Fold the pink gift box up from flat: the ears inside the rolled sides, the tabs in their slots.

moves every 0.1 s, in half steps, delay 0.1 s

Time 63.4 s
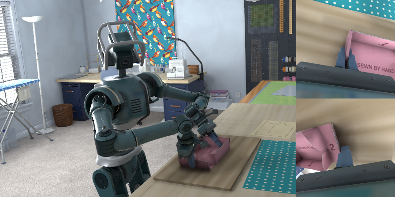C511 R535647607517594530454534418000e453603571 L576649668557576470453501412006e565611757

R513502524513502493514
R516490529516502486500
R520476535514504481528
R523472530508508478500
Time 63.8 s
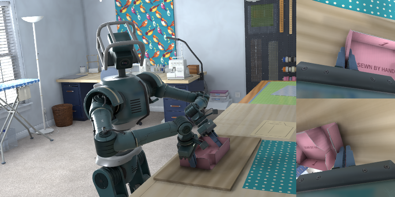C511 R536646610522591536455542421011e452603571 L576649668557576470453501412006e565611757

R523474520503510477516
R525482521497512478500
R528490527491514479500
R531494530486514481500
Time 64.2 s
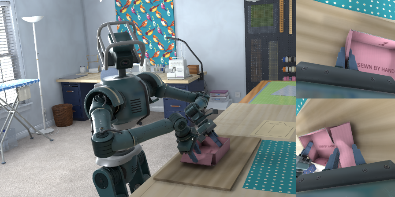C511 R541640617539585535458551425036e449603571 L576649668557576470453501412006e565611757

R533494530482514483496
R533498528479512486500 L503514497
R530504524477512487500
R525518511469512488500
